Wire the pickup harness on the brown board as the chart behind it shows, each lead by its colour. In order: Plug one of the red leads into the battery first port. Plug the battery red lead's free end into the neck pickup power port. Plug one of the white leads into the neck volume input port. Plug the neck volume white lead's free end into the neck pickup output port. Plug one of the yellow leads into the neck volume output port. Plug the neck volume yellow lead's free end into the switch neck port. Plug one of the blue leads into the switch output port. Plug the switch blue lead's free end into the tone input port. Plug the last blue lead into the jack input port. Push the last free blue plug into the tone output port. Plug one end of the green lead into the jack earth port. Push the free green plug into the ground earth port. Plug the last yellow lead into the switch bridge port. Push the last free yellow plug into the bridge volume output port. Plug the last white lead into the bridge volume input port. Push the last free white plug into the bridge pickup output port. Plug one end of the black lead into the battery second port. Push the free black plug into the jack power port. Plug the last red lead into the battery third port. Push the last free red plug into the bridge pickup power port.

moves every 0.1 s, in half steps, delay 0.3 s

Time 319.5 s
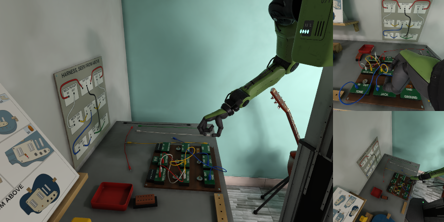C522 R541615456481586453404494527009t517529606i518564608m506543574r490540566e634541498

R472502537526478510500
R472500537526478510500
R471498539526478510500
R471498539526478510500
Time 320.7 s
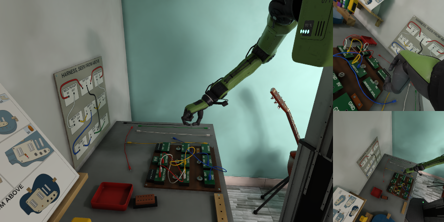C522 R523614485473596498409474467009t517529606i518564608m506543574r490540566e614532515

R473488548529480509500
R473488548529482509500
R472486550529482509500
R472484552529482507500
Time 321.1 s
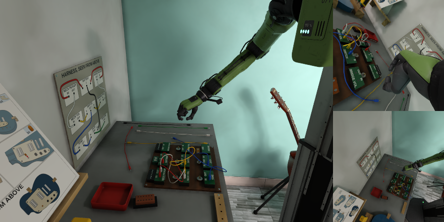C522 R516612496466593513418477448009t517529606i518564608m506543574r490540566e608527518

R475484549527482506500
R476484545525484506500
R480486540524486505500
R484488533518490503500
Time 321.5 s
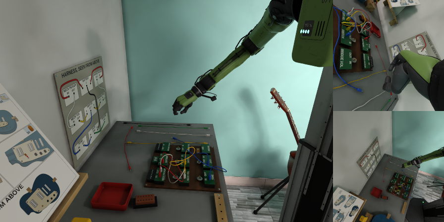C522 R510608508458586528427486433009t517529606i518564608m506543574r490540566e602523521

R490494518510494503500
R497498503504498501500
hold
hold
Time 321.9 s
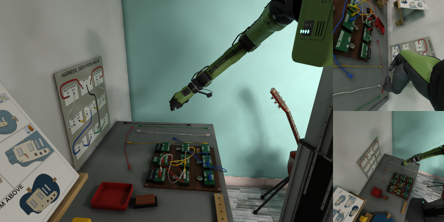C522 R506605516451580536435495424009t517529606i518564608m506543574r490540566e598519523

R500500500
R500508500e500510500
R500524500e500524500
R500540500e501540498
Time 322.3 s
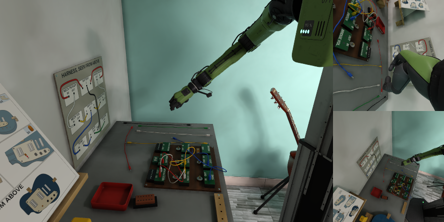C522 R506605516452580536435495424009t517529606i518564608m506543574r490540566e598519523

R498550499e504554495
R498556499e507560492
R498550499e504552495
R498546499e502546499
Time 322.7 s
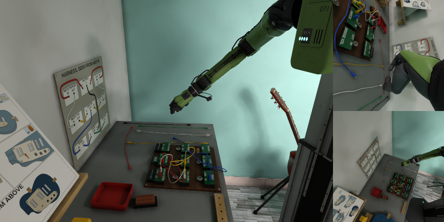C522 R506612516452580537435495425009t517529606i518564608m506543574r490540566e598524523

R498546499e500544500
R498540499e497536503
R496524499e491520508
hold
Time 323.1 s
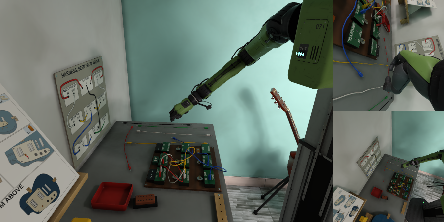C522 R506622516451579537434494425009t517529606i518564608m506543574r490540566e599536522

hold
hold
hold
hold
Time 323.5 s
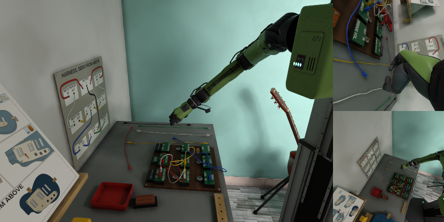C522 R505627516452580536435495424009t517529606i518564608m506543574r490540566e598541523

R499516510502502507500t500498501i499502500
R497534518505502512500
R500546515506504514500
R500554506508504515500
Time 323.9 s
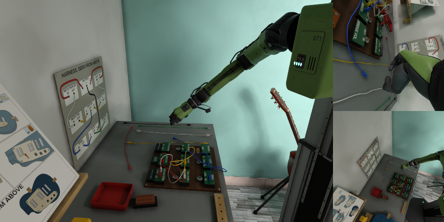C522 R505627517451579537435495424009t517529606i518564608m506543574r490540566e598541523

R501556496507502512500
R502552488505502510500
R500548485504502507500
R500542487504502507500
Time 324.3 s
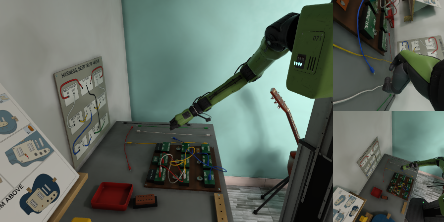C522 R505638519444572541434491426012t517527607i517566608m506544574r490540566e602555515

R500534492505502506500
R501526496
R501518498503500503500
R500512500
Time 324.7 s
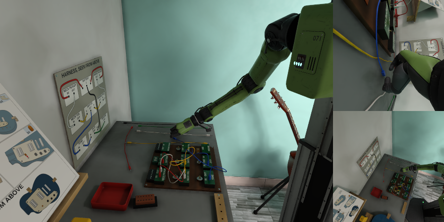C522 R505647517440567544433490426012t517527607i517566608m506544574r490540566e602567505

hold
R502506501
Rt502499501
Rt503499501
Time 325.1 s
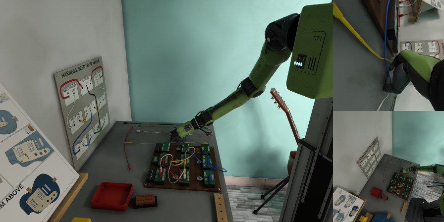C522 R505650517439565546433490426012t516528606i517566608m506544574r490540566e601571501

Rt504499501
R499502502t504498501
Rt504503501i501496500
Rt502504501i501495500
Ri501495500
R500502500t502503500i501495500
Rt502503500i500495500
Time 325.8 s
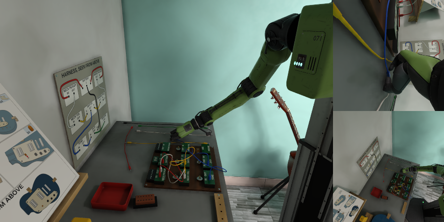C522 R505650517439565546433490426011t516528606i517566608m506544574r490540566e601571501

Ri500495500
Rt502503500i500495500
Rt502503500i501495500
Rt501504500i501495499
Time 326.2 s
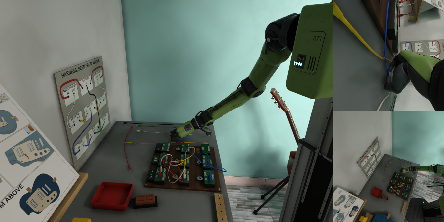C522 R505651517439565546433490426004t516532606i519559608m506544574r490540566e601571501

Rt501500499i500498498
Rt501502498i501496497m500500498r500500498
Rt501504497i501495496m500500497r500500497
Rm500500497r500500497
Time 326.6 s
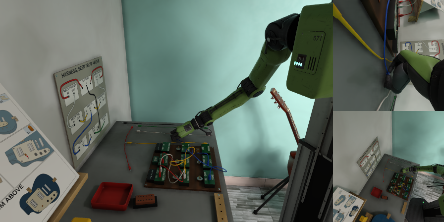C522 R505650516439565546434490426000t517534607i519555609m506543574r490540566e601571501

Rt501505498i501494497m500500497r500500497
Rm500500497r500500497
R502496501
R502492501499500498500m500500497r500501497
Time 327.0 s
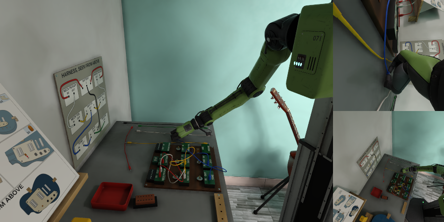C522 R505650517439565546433490426000t517535605i519555608m507544571r490540563e601571501

R499484502497500497500t501503499i501495498m500500497
R499476502497500497500t500502499i500496498m500500497r500501498
R498468499497498497500t500501500i500497499m500501498r500501499
R501464498495498494500m500501500r500500501
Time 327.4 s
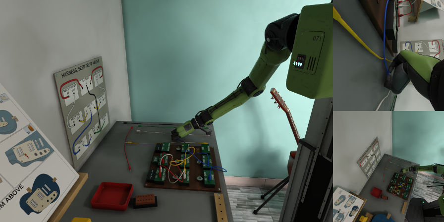C522 R505649517440566545433490426000t517535606i519555608m507544567r490541559e602569503

R501462498494498494500m500500502
R500466500495500494500
R500480500497500495500
R501492498
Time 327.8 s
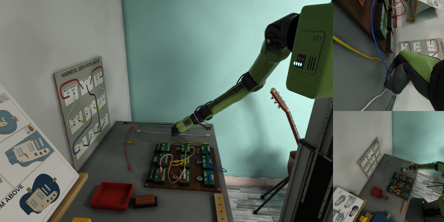C522 R505644517442569543434490426000t517534606i519555608m507544565r490542558e603564508

hold
hold
hold
hold
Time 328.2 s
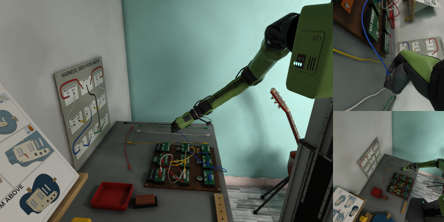C522 R505639517444572541433490426000t517534606i519555609m507544567r490541559e603559512

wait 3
R495482488491496503500t500504498i501495497m500500501r500500501
R492464477480490504500t501508496i502492495m500500499r500501500
R491452468474486505500t501510495i502490494m500501498r500501498
R493446462472484504500t501510495i502489494m500500497
R491444460470482501500m500500497r500501497
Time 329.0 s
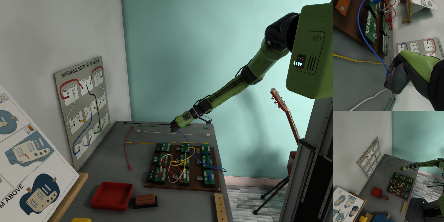C522 R504636515442573536435486425000t517534606i519554608m507544567r490541560e603558513

R494444458469480499500m500500498
R494442456470480497500t502512494i503489492m500501499
R496440457472480496500t502514493i503487491
R498440458473478492500t502513493m500501499
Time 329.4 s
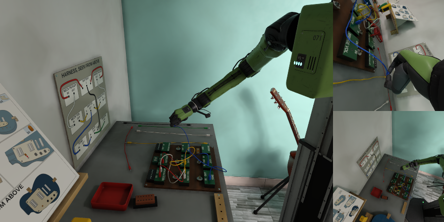C522 R502625506438577512445468423000t516535606i519554609m507544564r490543557e601550518

R501440456474478490500t502510495i502490493
R503440457474478488500t502512494i503489492
R505438457477478487500t501510495i501490493
R506436458479476485500
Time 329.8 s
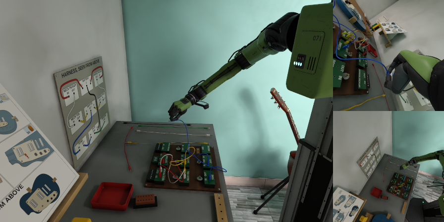C522 R502612495442580485456454423000t517535606i519554609m507545563r490543556e596541523

R507436456480476483500
R509438457481476482500
R511438457483476480500t502511494i499489493
R512440460486476479500t502510495i498490494
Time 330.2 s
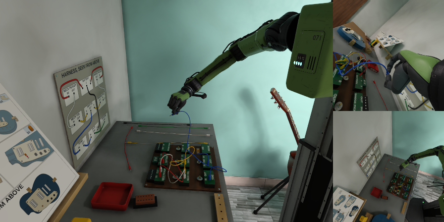C522 R503597483458581460464444425000t517535606i523553608m507546562r490543556e587528527

R513442464489478480500
R511452470493480483500
R509462476494486486500
R506478487497492491500
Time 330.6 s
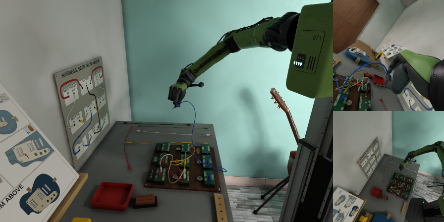C522 R506585475476581447468442426000t517535606i520554609m507546562r490543556e581520527

hold
hold
hold
hold
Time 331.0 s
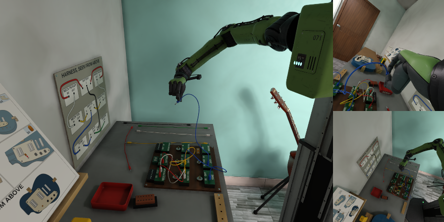C522 R508578471489581442469442424000t517535606i521554609m507546562r490543556e576513527

R501506498e500508500
R501516498e500520500
R500530500e500532500
R498544499e502542501
R498554499e504548501
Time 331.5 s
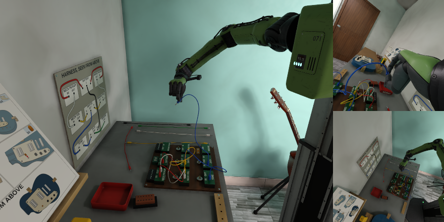C522 R508579471489581442470442425000t517535606i521554609m507546562r490543556e576514527

R498550499e502546501
R498546499e502544501
R498546499e500544500
R498548499e502544501
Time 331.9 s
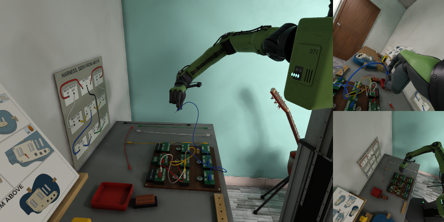C522 R509589471488581443469442425000t517535606i521554609m507546562r490543556e576522527

R498546499e502544501
R498546499e500544500
R496546499e500544500
R496542499e500544500
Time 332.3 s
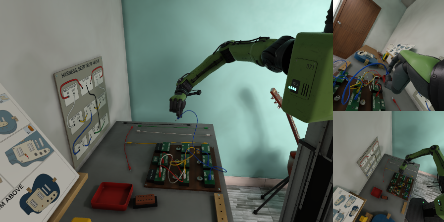C522 R509599471488581443469442425000t517535606i521554609m507546562r490543556e576532527

R498534499e498540499
R498522499e498528499
hold
Rt502511495
